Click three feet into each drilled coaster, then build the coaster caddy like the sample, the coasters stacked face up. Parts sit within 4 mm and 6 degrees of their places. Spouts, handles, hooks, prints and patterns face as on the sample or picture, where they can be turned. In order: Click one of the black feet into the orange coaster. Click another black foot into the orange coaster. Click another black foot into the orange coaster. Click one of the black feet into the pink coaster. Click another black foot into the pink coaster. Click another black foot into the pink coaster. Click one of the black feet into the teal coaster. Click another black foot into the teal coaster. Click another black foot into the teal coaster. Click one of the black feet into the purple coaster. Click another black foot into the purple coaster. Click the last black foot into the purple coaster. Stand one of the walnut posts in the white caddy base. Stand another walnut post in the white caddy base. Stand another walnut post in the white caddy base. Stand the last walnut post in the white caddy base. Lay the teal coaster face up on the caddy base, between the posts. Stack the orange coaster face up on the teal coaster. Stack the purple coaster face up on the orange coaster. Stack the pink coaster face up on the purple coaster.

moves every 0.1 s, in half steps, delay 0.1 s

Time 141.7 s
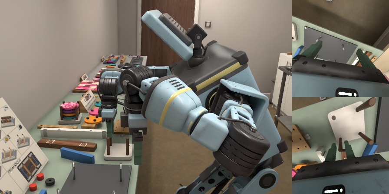C519 R469639518501600500495500400027e482590593 L499608428500600500510500400110e559581388

hold
hold
R500486500
R500468502
R500448510
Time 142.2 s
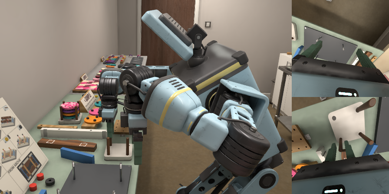C519 R469637518501600500495500400027e482588593 L499608428500600500510500400110e559581388

R502438526
R505450560
R508472592e507488588
R509490610e516494609
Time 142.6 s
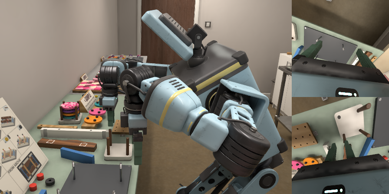C519 R470626527501600500495500400027e483584604 L500608428500600500510500400110e559581388

R511498612 Le500498500
R511498610
R513504611
R509496610500500500500e546498602
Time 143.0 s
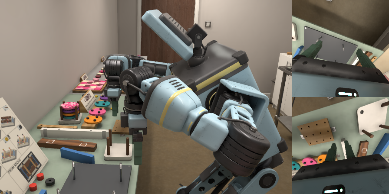C519 R473625551501600500495500400027e489585627 L499608428500600500510500400110e559581388

R511502610
R510500610
R511500610
R511500610
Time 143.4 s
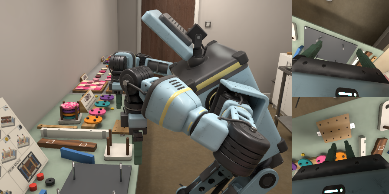C519 R475625574500600500495500400027e502586648 L499608428500600500510500400110e559581388

R511500610
R511500610
R509500612
R511500612
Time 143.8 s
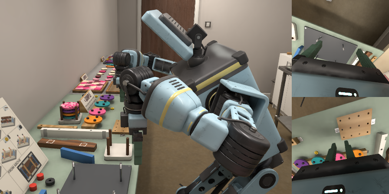C519 R477625598500600499495499400027e519588663 L499608428500600500510500400110e559581388

R511500610
R511500610
R511500610
R511500610
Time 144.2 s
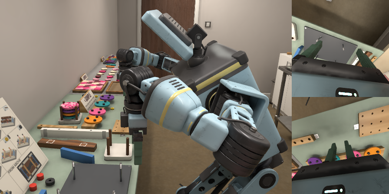C519 R480625622500600499495499400027e537589673 L499608428500600500510500400110e559581388

R511500612
R511500610
R511500610
R511500610
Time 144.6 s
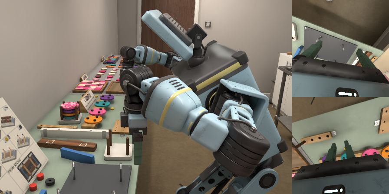C519 R482625645500600499495499400027e551588676 L499608428500600500510500400110e559581388

R511500610
R511500610e531502505
R510504608e523504505
R510512606e519502503
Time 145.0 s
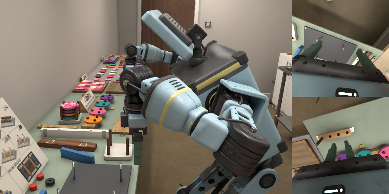C519 R484625669500600499495499400027e559588677 L499608428500600500510500400110e559582388

R510524596e512502502
R508546564
R502560528
R499552506
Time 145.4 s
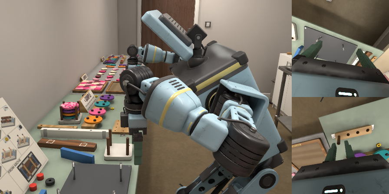C519 R486633686500600499495499400027e561588678 L500608428500600500510500400110e559581388

R500536500
hold
R500506500
R500500500
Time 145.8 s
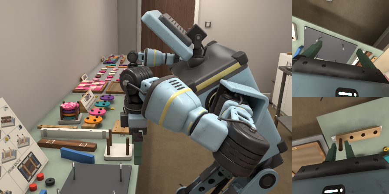C519 R486639686500600500495500400027e562588678 L499608428500600500510500400110e559581388

hold
R500500500500500500473
R500500500
hold
hold
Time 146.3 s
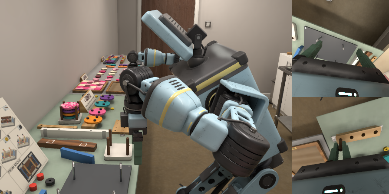C519 R486639686500600500495500400011e562588678 L499608428500600500510500400110e559581388

hold
hold
R500486500
R500470498
R500448488
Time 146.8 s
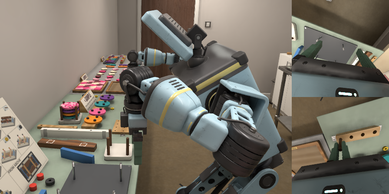C519 R486636686500600500495500400011e562588678 L499608428500600500510500400110e559581388

R500436472
R499450438
R500472407
R502490393
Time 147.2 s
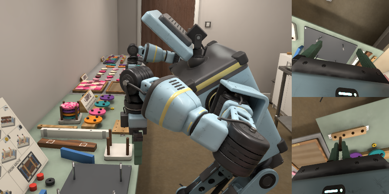C519 R486626674500600500495500400011e561588678 L499608428500600500510500400110e559581388

R501498389
R499500389
R501500389
R501500387
